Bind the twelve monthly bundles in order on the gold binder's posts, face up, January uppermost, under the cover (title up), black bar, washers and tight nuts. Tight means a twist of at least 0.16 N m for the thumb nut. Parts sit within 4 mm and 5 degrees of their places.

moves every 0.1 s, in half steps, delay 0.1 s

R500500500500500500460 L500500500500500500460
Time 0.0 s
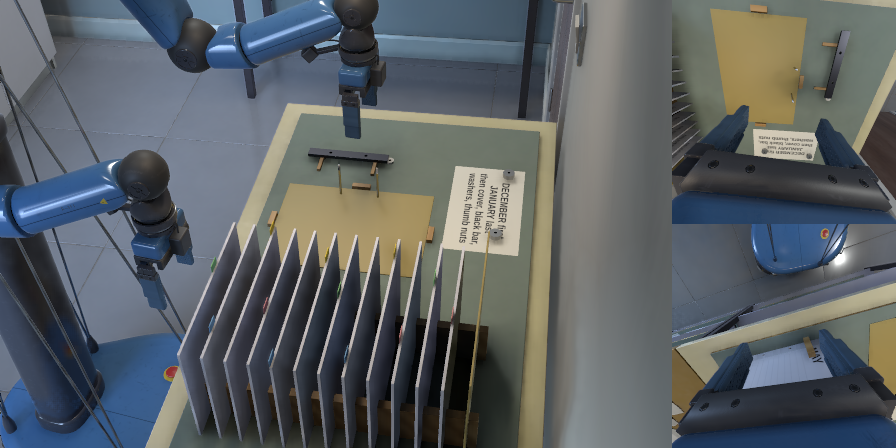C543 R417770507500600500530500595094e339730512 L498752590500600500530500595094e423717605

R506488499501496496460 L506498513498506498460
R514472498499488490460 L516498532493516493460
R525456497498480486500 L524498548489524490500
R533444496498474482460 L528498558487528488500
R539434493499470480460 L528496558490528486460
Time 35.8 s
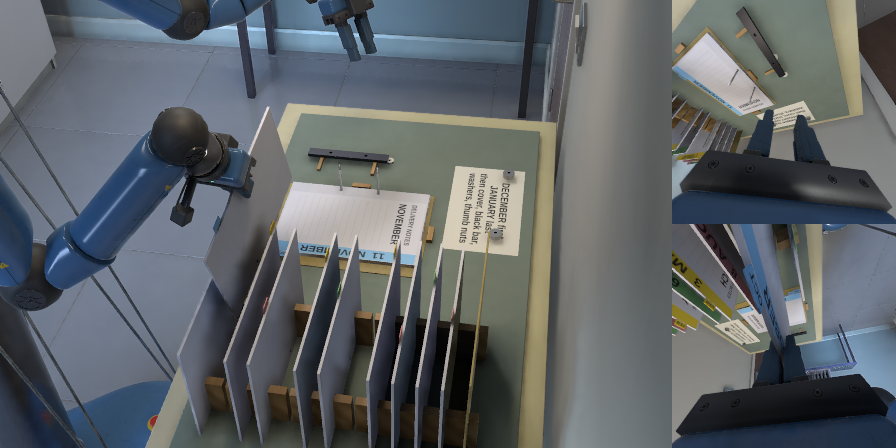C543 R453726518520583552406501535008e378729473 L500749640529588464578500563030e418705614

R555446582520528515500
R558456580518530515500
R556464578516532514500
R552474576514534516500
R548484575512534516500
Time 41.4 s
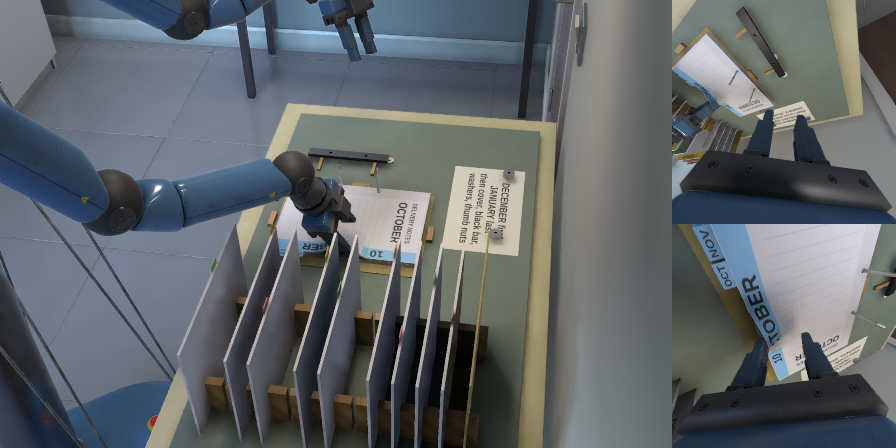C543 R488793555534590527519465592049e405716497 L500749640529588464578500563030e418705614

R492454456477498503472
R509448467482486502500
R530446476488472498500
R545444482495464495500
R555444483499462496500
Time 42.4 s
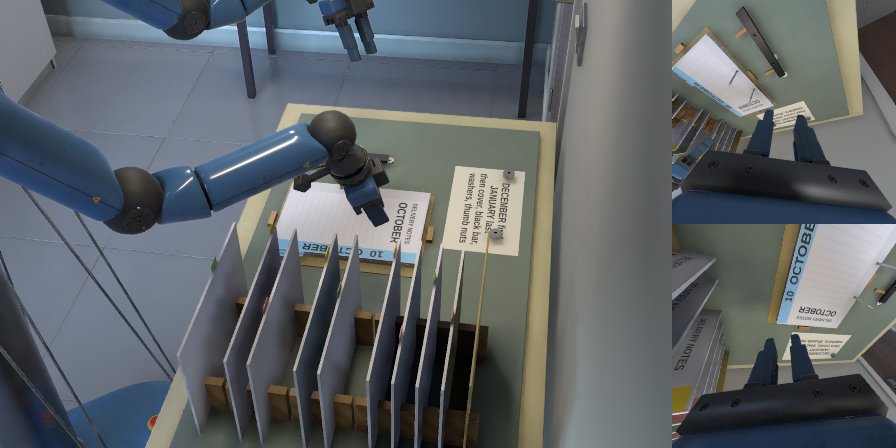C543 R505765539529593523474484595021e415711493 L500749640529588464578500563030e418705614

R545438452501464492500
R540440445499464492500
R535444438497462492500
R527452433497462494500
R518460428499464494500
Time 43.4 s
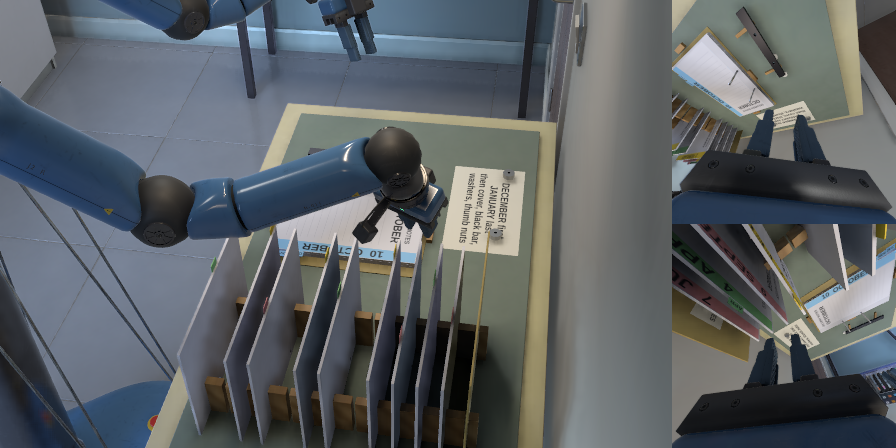C543 R519741500518590540414494551021e430702472 L500749640529588464578500563030e418705614

R478510422497464494500
R477516434497464495500
R479520449497468495500
R488522468494482497500
R494524485492494501500
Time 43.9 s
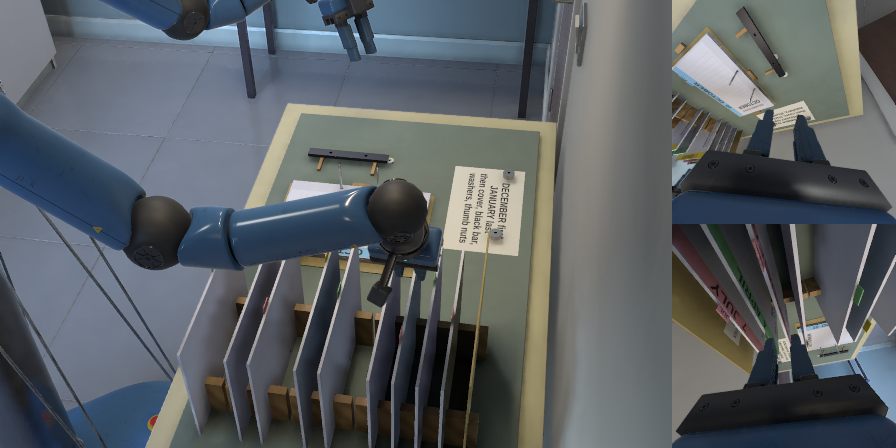C543 R514744483509590543403499523021e430702465 L500749640529588464578500563030e418705614

R498516498
R500504500
hold
hold
R499520496494500501500
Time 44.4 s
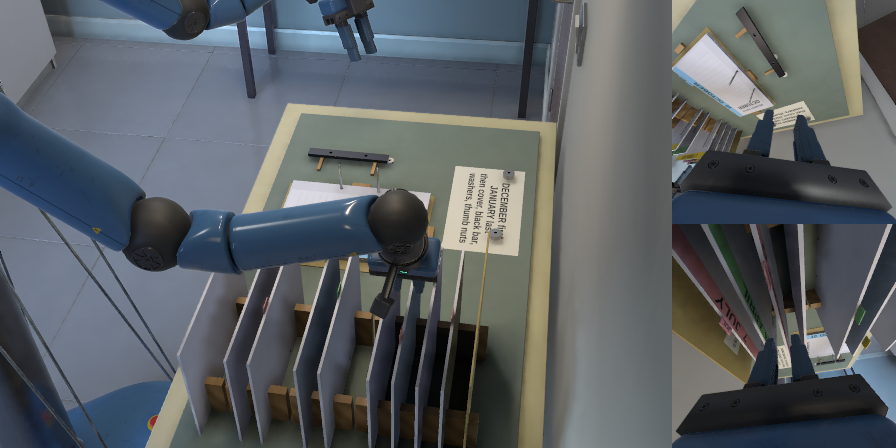C543 R514748481508591540402500520021e430702465 L500749640529588464578500563030e418705614

R497540490490500503500
R496554487488500502500
R496560485486500502500
R496550487488500502500
R499530492492500501500
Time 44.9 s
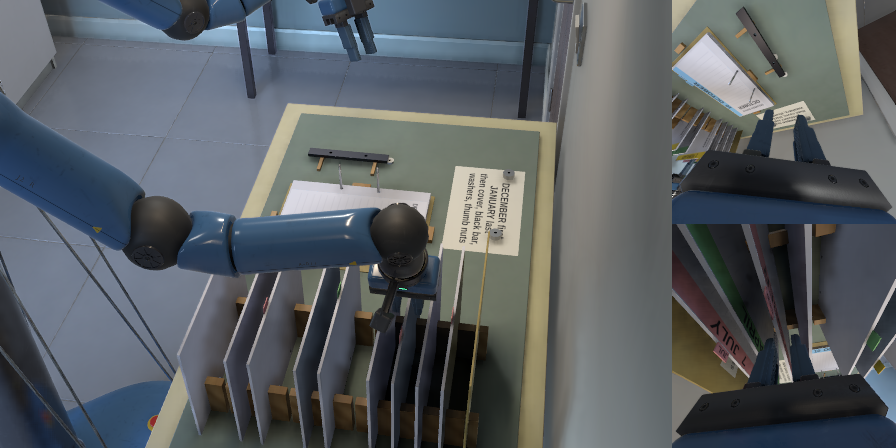C543 R513761478506595530402499520021e430703466 L500749640529588464578500563030e418705614

R499512496
R498502498498500500500
hold
R500498502500500500478
hold
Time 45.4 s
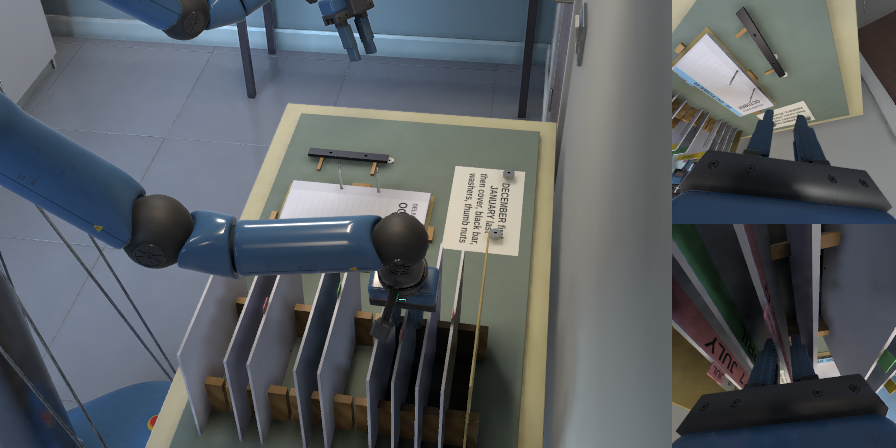C543 R513763477505596527402500520021e430702466 L500749640529588464578500563030e418705614

R500500500
hold
hold
hold
hold
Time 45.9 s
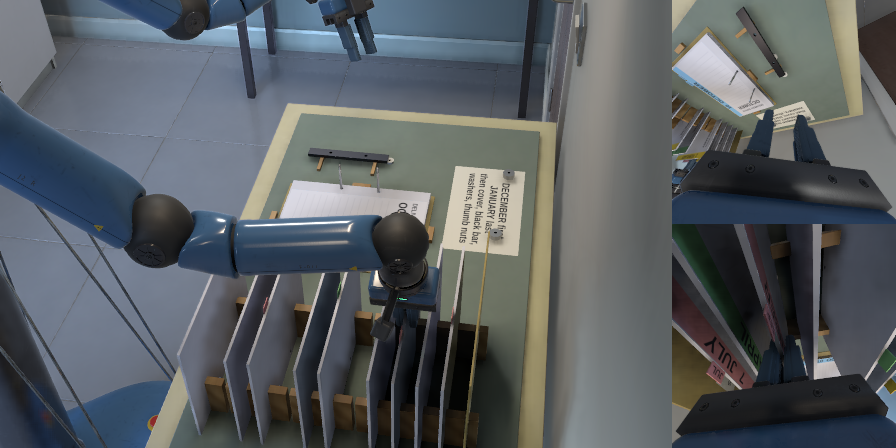C543 R513763477505596527402500520008e430702466 L500749640529588464578500563030e418705614

hold
R500478502
R501454508
R505432521506500497500
R505418535515500496500
R509412550523500497500
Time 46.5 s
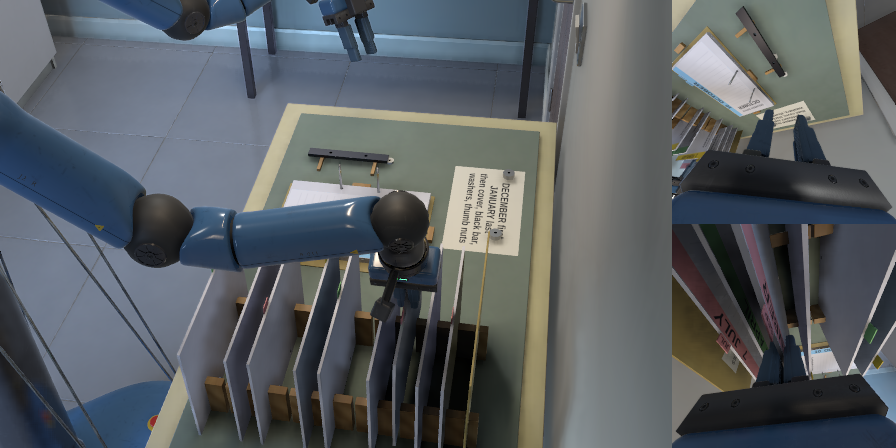C543 R514752480507595530402500520008e430703467 L500749640529588464578500563030e418705614

R514412562527502496500
R520414573529510496500
R527418580529518498500
R533424583529524498500
R537426584526528500500
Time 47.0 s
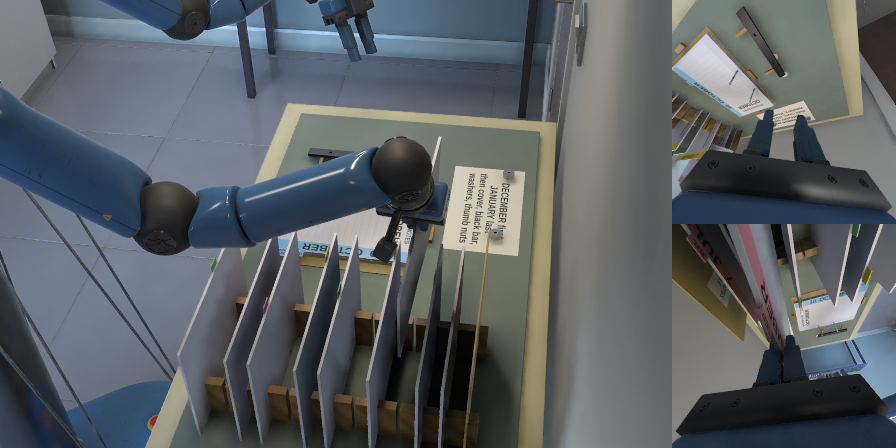C543 R519730500514584552405497530008e433699469 L500749640529588464578500563030e418705614

R542426578520532501500
R544426575516534502500
R542428578516534502500
R531434583516534504500
R506448590515534508500
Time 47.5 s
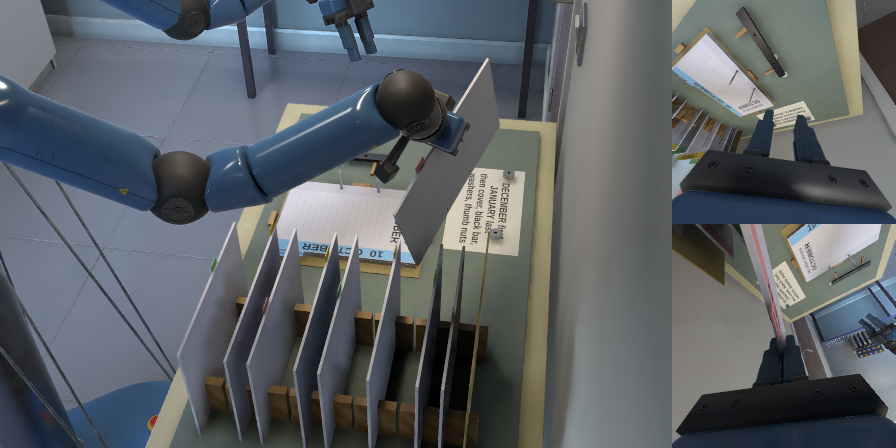C543 R531709524532574560420487559008e438692480 L500749640529588464578500563030e418705614

R485464595513534512500
R466484598512532516500
R455496597514532516500
R447512594516532518500
R443522589515530520500
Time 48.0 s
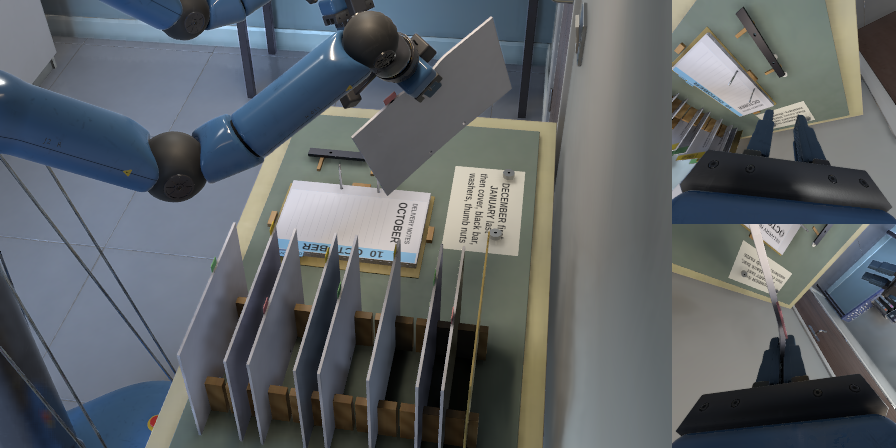C543 R522705551540572557445469578008e431697493 L500749640529588464578500563030e418705614

R442532583513528520500
R441542579513528520500
R440548573515528520500
R439554564517528521500
R442558553517528521500
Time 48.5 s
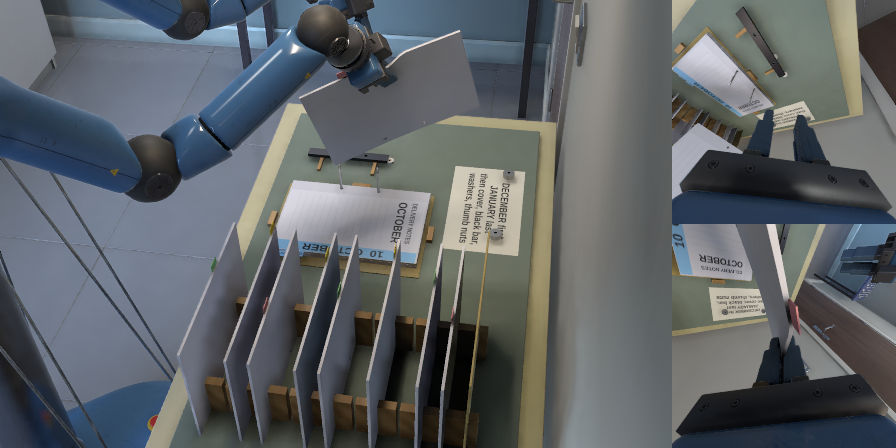C543 R506718572541572556476450583008e418706502 L500749640529588464578500563030e418705614

R448564543517526521500
R455566534517526521500
R462570527519526523500
R471568520521524521500
R480566513522520519500
